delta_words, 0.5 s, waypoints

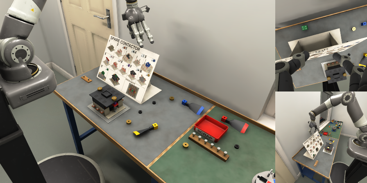R -14 514 1198, 11 99 2, 47 -3 -88, 63, tips 0 -44 176, 30 125 157, 0 42 178, -30 116 165. Base. Camera 831, -1 60 80, 100 1 0

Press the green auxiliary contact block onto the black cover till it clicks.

R right 30 down 70 away 90 tipaway 1 ccw 17 tipright 1 open 1t500500500i500500500m500500500r500506495
